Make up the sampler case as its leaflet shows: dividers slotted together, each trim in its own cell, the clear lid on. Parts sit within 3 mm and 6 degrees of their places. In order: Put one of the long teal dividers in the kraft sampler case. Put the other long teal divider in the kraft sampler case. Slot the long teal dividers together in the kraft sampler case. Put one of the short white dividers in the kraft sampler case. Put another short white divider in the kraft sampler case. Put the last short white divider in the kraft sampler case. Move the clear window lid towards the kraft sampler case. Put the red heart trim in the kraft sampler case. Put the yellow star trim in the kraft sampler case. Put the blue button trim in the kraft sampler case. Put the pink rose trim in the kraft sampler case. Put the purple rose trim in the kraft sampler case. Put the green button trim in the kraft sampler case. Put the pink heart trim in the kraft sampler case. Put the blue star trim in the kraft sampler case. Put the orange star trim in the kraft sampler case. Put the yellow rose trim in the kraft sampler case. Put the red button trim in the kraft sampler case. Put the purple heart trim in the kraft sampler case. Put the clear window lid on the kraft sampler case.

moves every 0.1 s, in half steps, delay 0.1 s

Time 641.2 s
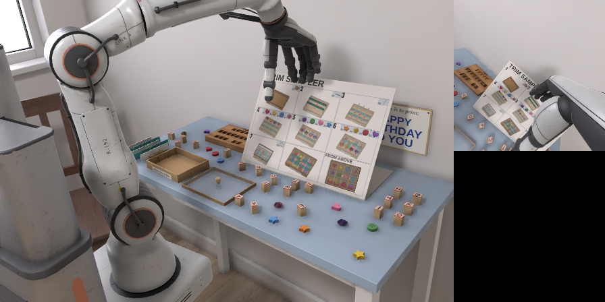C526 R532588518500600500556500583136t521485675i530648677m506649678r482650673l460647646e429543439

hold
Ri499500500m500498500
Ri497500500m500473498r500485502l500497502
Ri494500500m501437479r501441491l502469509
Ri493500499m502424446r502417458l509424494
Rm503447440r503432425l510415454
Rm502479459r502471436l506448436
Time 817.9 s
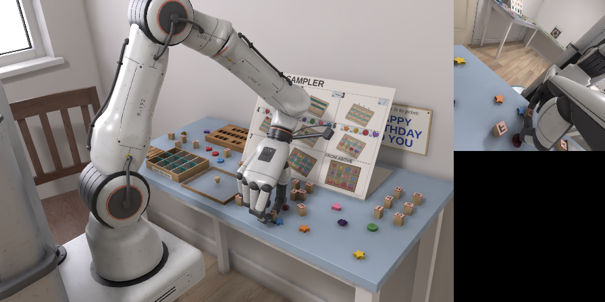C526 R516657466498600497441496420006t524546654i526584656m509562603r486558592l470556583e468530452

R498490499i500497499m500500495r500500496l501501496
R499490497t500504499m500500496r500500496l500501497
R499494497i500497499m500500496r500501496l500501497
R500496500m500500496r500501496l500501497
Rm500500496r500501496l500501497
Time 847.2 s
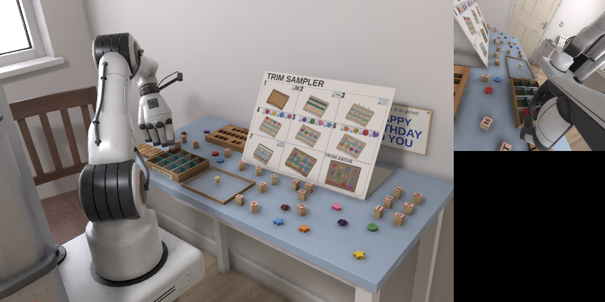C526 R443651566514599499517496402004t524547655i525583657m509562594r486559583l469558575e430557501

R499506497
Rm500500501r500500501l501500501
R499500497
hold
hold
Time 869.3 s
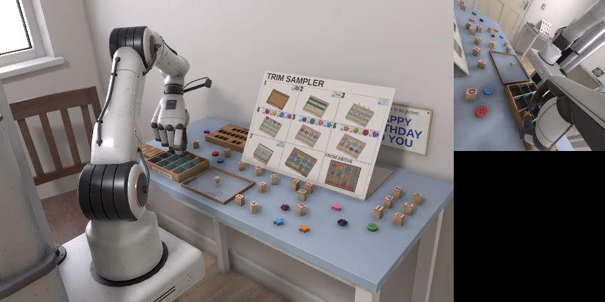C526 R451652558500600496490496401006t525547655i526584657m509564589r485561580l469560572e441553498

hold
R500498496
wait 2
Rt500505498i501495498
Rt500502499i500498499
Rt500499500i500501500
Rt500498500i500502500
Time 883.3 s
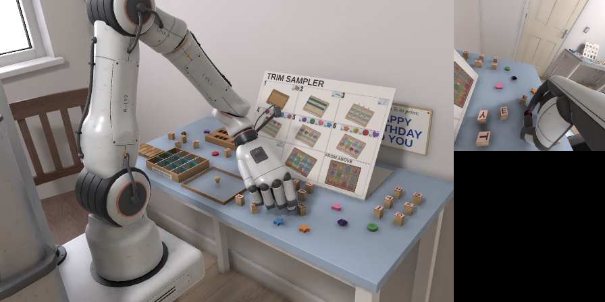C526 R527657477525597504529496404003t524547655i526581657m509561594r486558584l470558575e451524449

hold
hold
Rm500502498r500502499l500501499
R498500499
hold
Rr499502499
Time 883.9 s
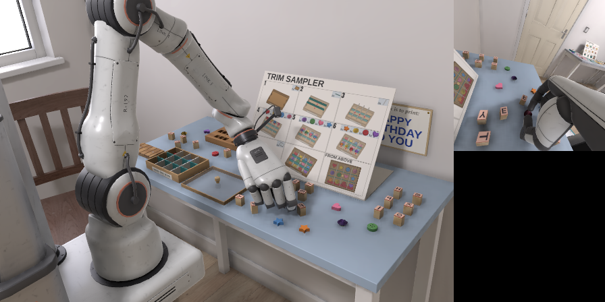C526 R527657477525597504529496404004t525547655i526581657m509564589r485561580l469560572e451524449

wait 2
R498492499501500498500
R499486497
R499476497
R500468500
R495462506
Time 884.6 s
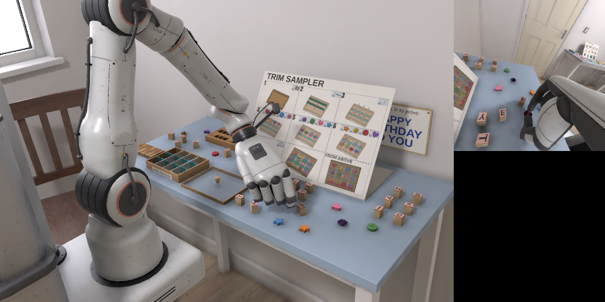C526 R527652477526596504529497404004t525547655i526581657m509564589r485561580l469560572e448523446

R487462516499504502500
R473460534497510501500
R457460552496516503500
R436470575495522504500
R423482591495528504500
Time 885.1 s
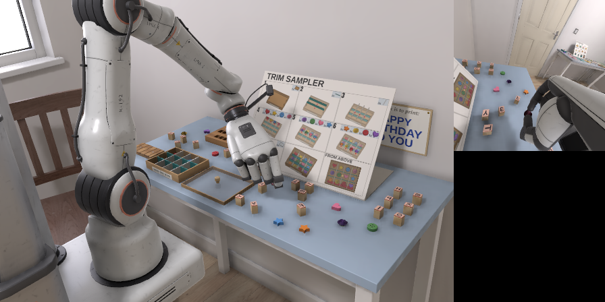C526 R517642489525597499518495402004t525547655i526581657m509564589r485561580l469560572e447523449

R417492594496530503500
R416496596496528503500
R415500598496528503500
R416502596497530501500
R415504593499530502500
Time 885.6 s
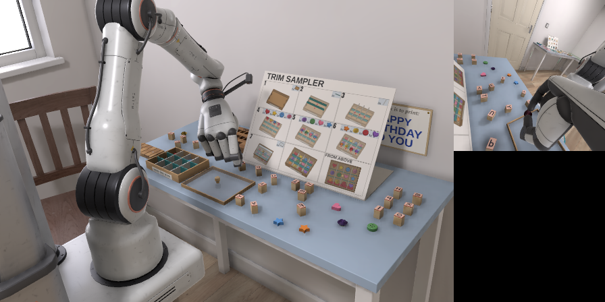C526 R493640514523597488490490401004t525547655i526581657m509564589r485561580l469560572e449532471

R417506594499528502500
R416510596497528501500
R416516592496528500500
R427522579496524498500
R445526562498518499500
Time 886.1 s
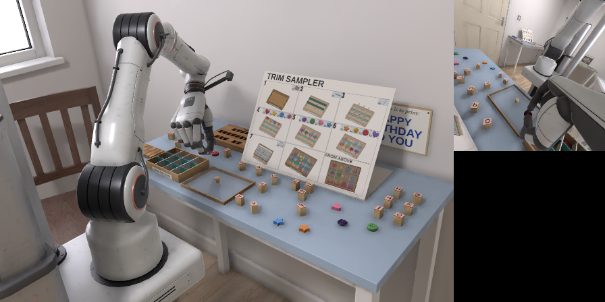C526 R471643539520595477464486408004t525547655i526581657m509564589r485561580l469560572e447548492

R466530539498510499500
R481530519498506499500
R492518507
hold
hold
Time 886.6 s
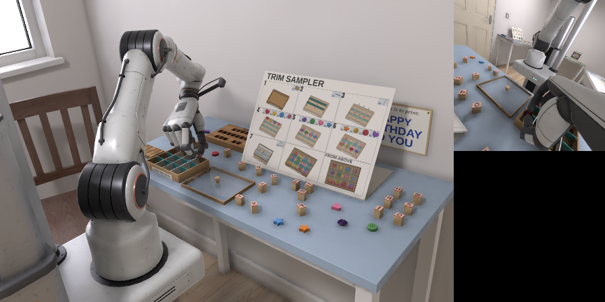C526 R466649545520595474459484410004t525547655i526581657m509564589r485561580l469560572e447555499

hold
R497504496
R496506495501500503500
R496508495
R500508496
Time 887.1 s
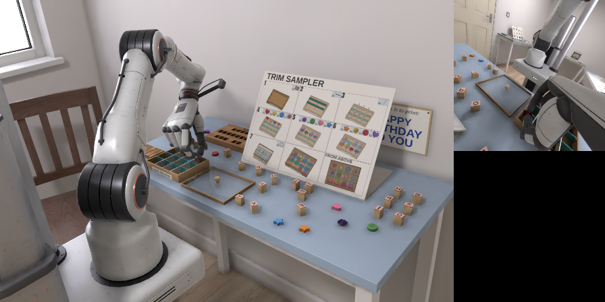C526 R465650544518595475459484410004t525547655i526581657m509564589r485561580l469560572e447555499

R499506497
R499502497
hold
hold
hold
hold
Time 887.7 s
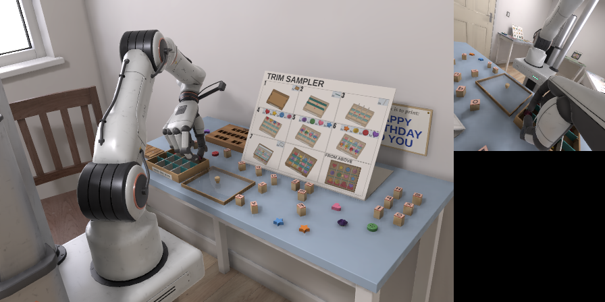C526 R465651544518595475459484410004t525547655i526581657m509564589r485561580l469560572e447555499

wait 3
Rt500503499i500498499
Rt501500500i500499500
Rt500499500i500501500
R502496496t500498500i500502500
R502492496t500497500i500503500
R499486497t500494500i499508500m500498506r500497504l501497503
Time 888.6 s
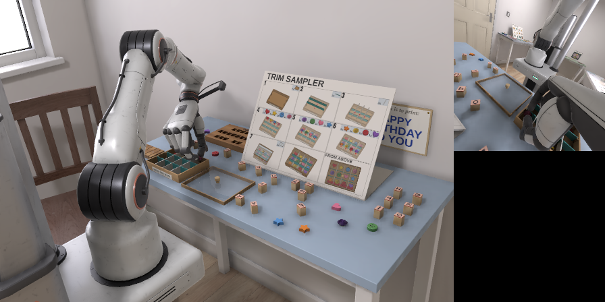C526 R465651544518595475459484410007t525545655i526583657m509564589r485561580l469560572e447555499

R499474497t500494499i499509499m500497510r501496505l500498504
R502466496t500497499m500497511r500500507l501497508
R512470486503496499500m500500509r500499505l501499505
R525478474503492499500m500501506
R541480456502488501500r500500503l500500502
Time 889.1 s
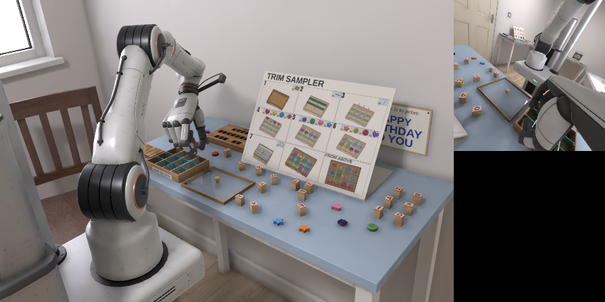C526 R469644541519595477463486408015t525540654i525592656m509562604r486557588l469556580e447550495

R556482444504482502500m500500502r500500503l500500502
R571484429504476502500r500500503l500500502
R581488418502472501500r500500503l501500502
R586492414502472501500r500500503l501500502
R588494413503472499500
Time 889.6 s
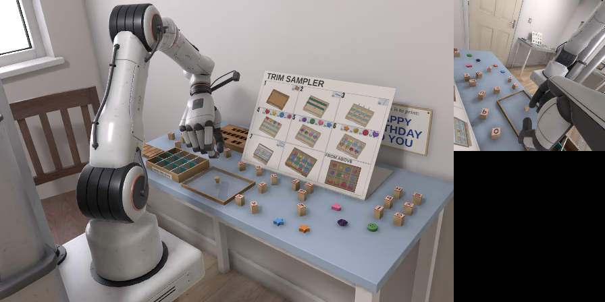C526 R488641523521597485484489402015t525541654i525593656m509561605r486558593l470556583e449536478

R588494413503472499500l501499501
R588494413501470498500
R588496413501470498500
R586498412501472498500
R586500412503472499500
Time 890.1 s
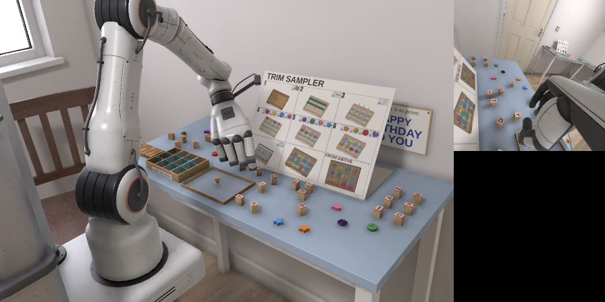C526 R512641501524597495511492401015t525541654i525593656m509561605r486557594l470555584e450527459

R588498413503470499500
R588500413501470498500
R589502411501470498500
R588504413502472496500
R587506415501472494500
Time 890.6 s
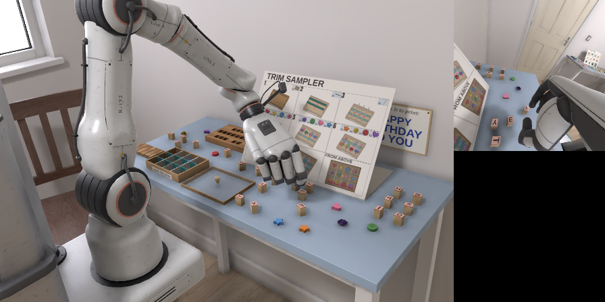C526 R537642478523597505539496408015t525541654i525593656m509561605r486557594l470555584e447522442

R586514416501472494500
R583526419500474496500
R566536435500478496500
R546544452502484496500
R527542469502492496500
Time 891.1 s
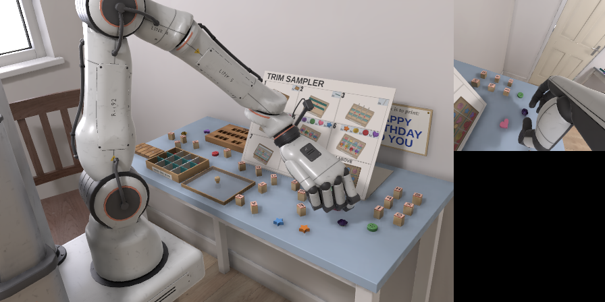C526 R556650460522597513559497419015t525541654i525593656m509561605r486557594l470555584e451522438

R515534483499496497500
R506518492499498497500
hold
hold
hold
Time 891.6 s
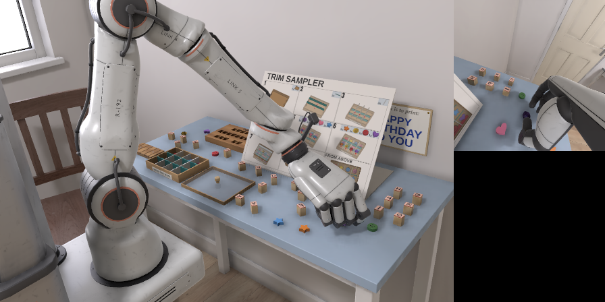C526 R558654457523596514561497421015t525541654i525593656m509561605r486557594l470555584e454523439

R500500500
hold
R499500502
R499500502
hold
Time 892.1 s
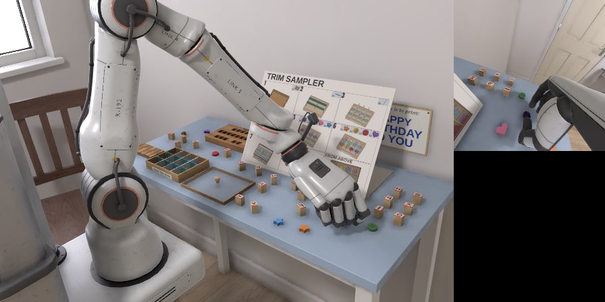C526 R558655458523596513560497420015t525541654i525593656m509561605r486557594l470555584e454523439

hold
R502514496
R505526496
R504524497
R500512500
R498506499
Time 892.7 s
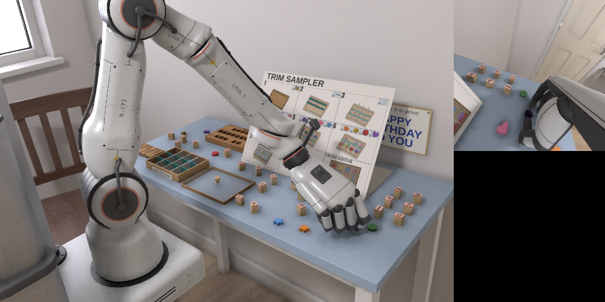C526 R559659457523596513560497420015t525541654i525593656m509561605r486557594l470555584e458524441

R498504499
hold
R501502498t499500501
hold
hold
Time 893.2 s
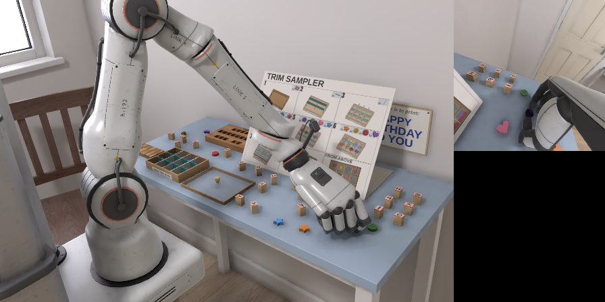C526 R559660457523596514561497421015t524541654i525593656m509561605r486557594l470555584e459524441

R499496497t500502501i500498500
R499492497t500504500i500495500
Rt500505500
R501496498i500495500
Ri501495500
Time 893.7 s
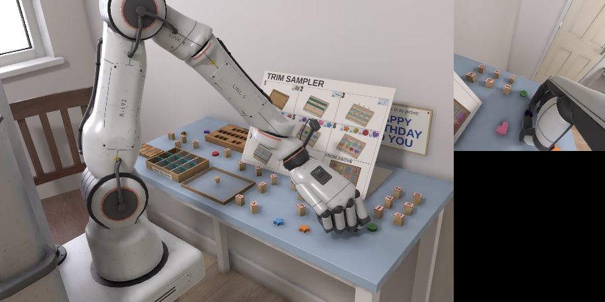C526 R559659457523596513560497420008t524545655i525588656m509561605r486557594l470555584e458524441

Rt500502500i501495500
Rt500503500i501495500
Rt500503500i500495500
Rt500499500i500499500
Rt500501498i500498498m500500498r500500498l500500498
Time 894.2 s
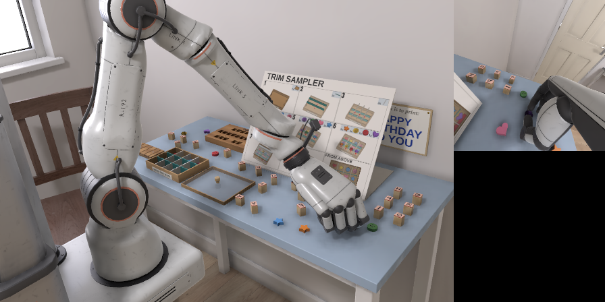C526 R559658457523596513560497420003t524547655i526582657m509561605r486557594l470555584e458524441

Rt500502498m500499495r500500496l501500496
Rt500505499i500496499r500500496
R498496499t500504499i500497499m500500495r500500496l501501496
R498492499t500502500i500498500m500500496r500500496l500501497
R500490500m500501497r500501497
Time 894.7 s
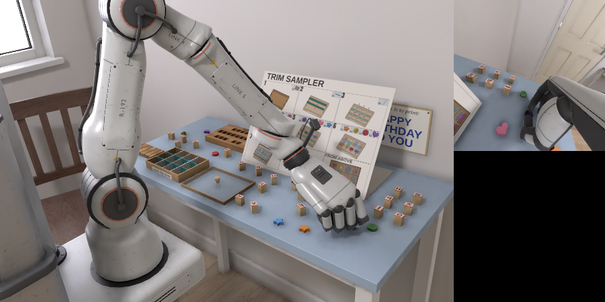C526 R559658457523596513560497420003t524547655i526582657m509561597r486557587l470556578e457524440

R500492500m500501498r500502498l500501499
R500494500499500502500
hold
hold
R498500499
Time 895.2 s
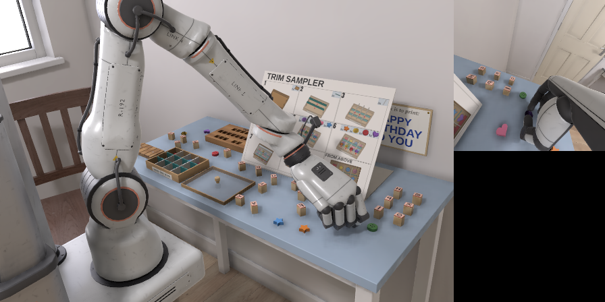C526 R559657457522597513560497420003t524547655i526582657m509562596r486559586l470557578e457524440

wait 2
R498494499501500498500
R498486499
R498476499
R500468500
R493464505498500499500
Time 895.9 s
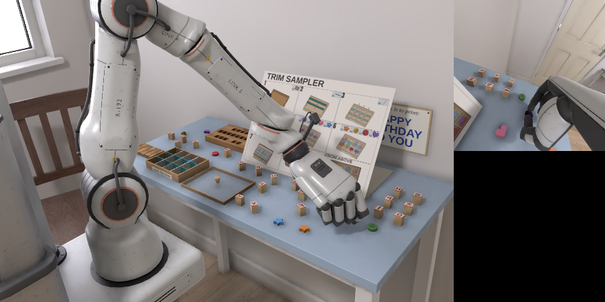C526 R559652457523596513560497420003t524547655i526582657m509562596r486559586l470557578e453523438

R484464514497500501500
R465468532495500504500
R451472551495502506500i500497498
R431484568493502510500t501503499i501497498r499500499
R418496579492502511500m500501499r499500498l500500499
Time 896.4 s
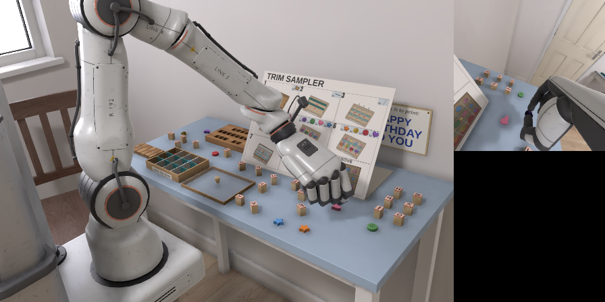C526 R548644467520598508559495420003t524547655i526582657m509562596r486559586l470557578e446521437

R412502583494502512500t501504498i501496498m500501497r500501497l500501498
R411502584496502512500t500505498m500501496r500501497l500501497
R409500583497500510500m500500496r500501497l501501497
R410500582497500510500m500501497r500501497l500501497
R410498582497500510500m500501498
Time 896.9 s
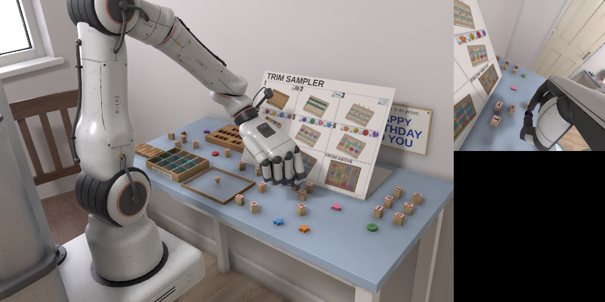C526 R523644489513599502558494419004t524547655i526582657m509563591r486560581l469559574e445522444

R408500581498502508500m500501498r499501498
R407498583499500506500
R408498581500500504500
R408498581
R407500580501500503500
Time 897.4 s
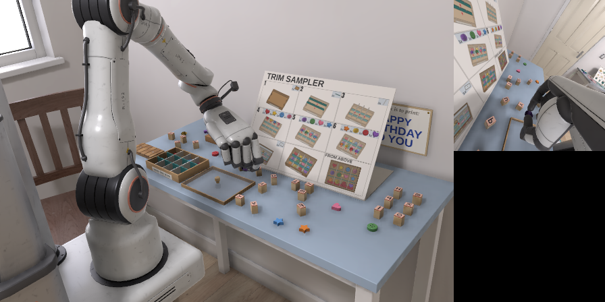C526 R498644511511599500557494418005t524547655i526582657m509564589r485560580l469559573e443524455

R407500580499500502500
R405500579500500500500
R406500577501500498500
R406502577503498495500
R404502576504498493500
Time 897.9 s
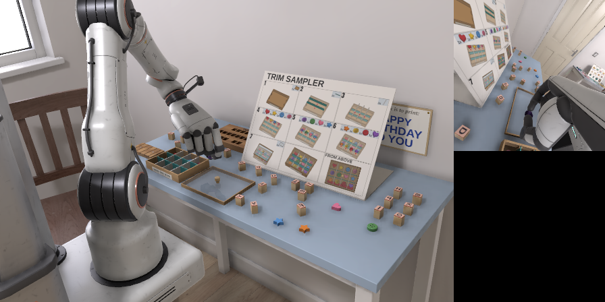C526 R472644533515599499557490418005t524547655i526582657m509564589r485560580l469559573e436530470

R402502575505498491500
R404500576504498488500
R406504573505498487500
R416514562505496487500
R432522548506496489500
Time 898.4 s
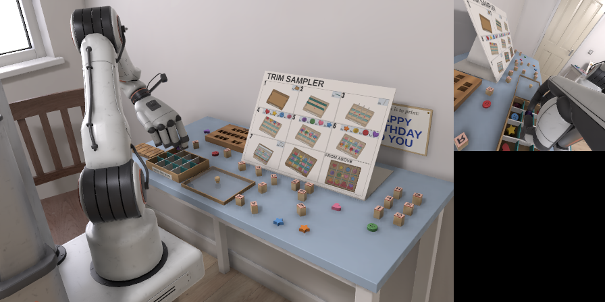C526 R447645553527596501557485419005t524547655i526582657m509564589r485560580l469559573e424542486

R456524533505496491500
R474520520503496495500
R486514509504498497500
R496504503t500504498
Rt500503499i500497499m500499502r500500501l501499501
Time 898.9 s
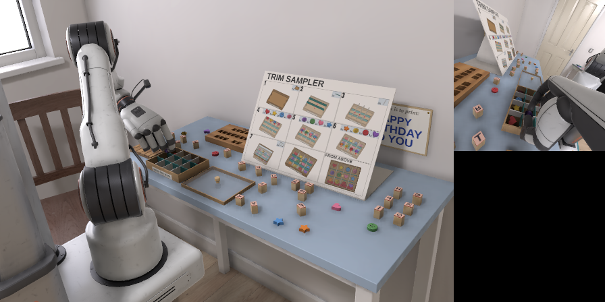C526 R440649558532595504557484420005t524547655i526582657m509564589r485560580l469559573e419547491

Rt500502499i500498499m500499504r500499503l501499503
Rm500499505r500499504
Rm500499504r500499503l501499503
R502498496m500499503r500500502l501499502
hold
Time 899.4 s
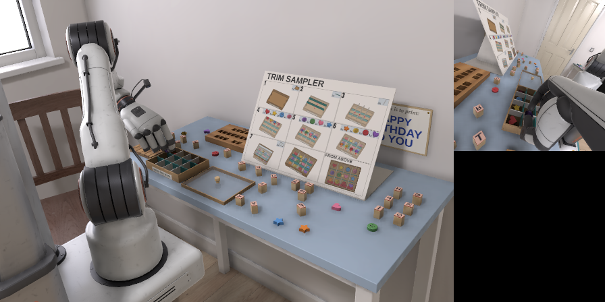C526 R440649558532595504558484420004t524547655i526582657m509562595r486559584l469557577e419547491

hold
hold
R492500498
R488504498499500502500
R489502499
R496500498
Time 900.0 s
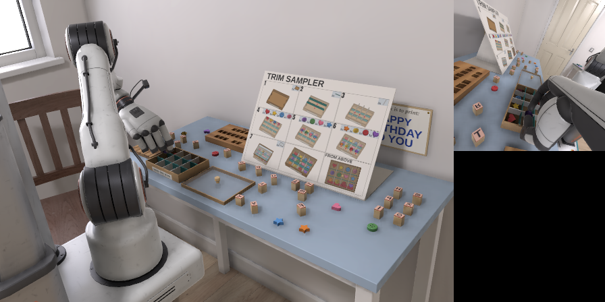C526 R438650558531595503558484420003t524547655i526582657m509562596r486559585l469557577e419548491

R501504498
R501508498
R501506498
hold
hold
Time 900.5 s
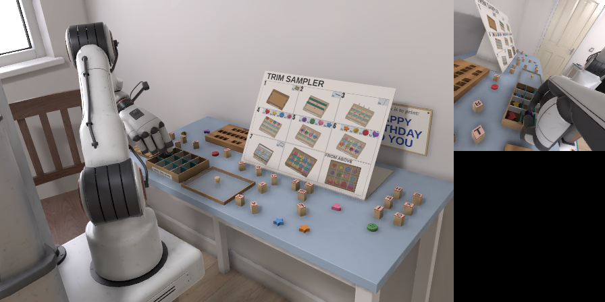C526 R438651558531595503558484420003t524547655i526582657m509562596r486559585l469557577e419548492

hold
Rt500501500i500499500
Rt500499500i500499500
Ri500501500
Rt500498500i500502500
R501494498t500497500i499505500m500500501r500500501l500500501
R501486498t500493500i499510500m500500503r500500503l501498503
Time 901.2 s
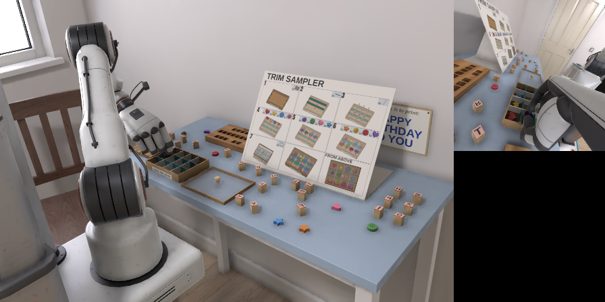C526 R438651558531595503558484420006t524546655i526583657m509562596r486559585l469557577e419548492

R501474498t500495500m499501505l501498504
R502468496m499500507r500500503l501498504
R514472487m500500506r500500503l500500503
R531484475499502502500m500500503r500500503l501500503
R552486462498502504500t500501500m500500502r500500503
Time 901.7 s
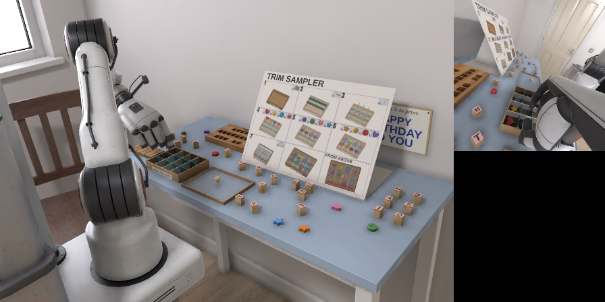C526 R440645557531595504558484420016t524540655i525593657m509562604r486559590l469555582e421544488

R567484449497502505500r500499502
R582484437499502506500
R594488427499500506500r500499501
R600490421499500506500r500499501l500500501
R601490419497502505500r500499501
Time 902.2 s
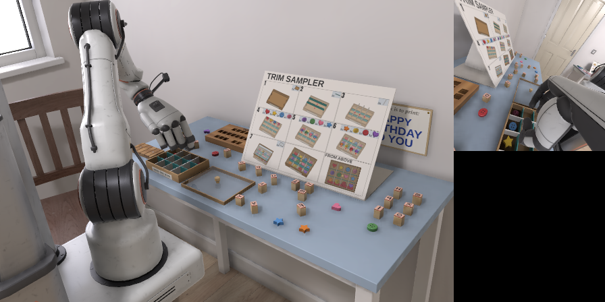C526 R461642541525597503558487420015t524541655i525593657m509562605r486558593l470555584e432532473

R598492420498502504500
R598494420499500502500
R601496419499500502500
R601496419499500502500
R600498421499500502500
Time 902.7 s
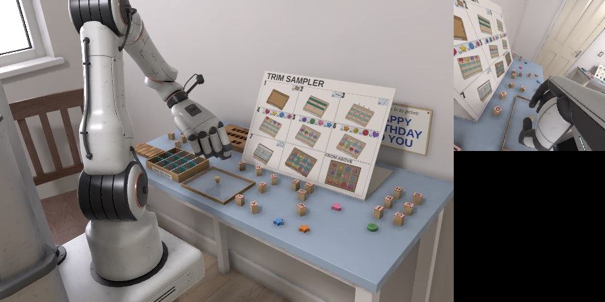C526 R488641520520598503559491420015t524541655i525593657m509562605r486557594l470555585e440524455

R601498419499502502500
R600498421499502502500
R600498421500500500500
R600500421500500500500
R599500418
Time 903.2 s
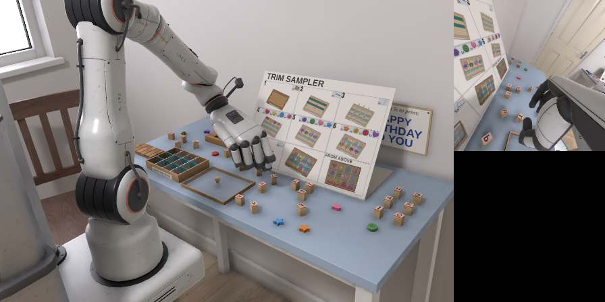C526 R515641499516599504559494420015t524541655i525593657m509562605r486557594l470555585e443522444

R600502421498500499500
R600502421
R599504423499500497500
R597506422499500497500
R598510420499500497500
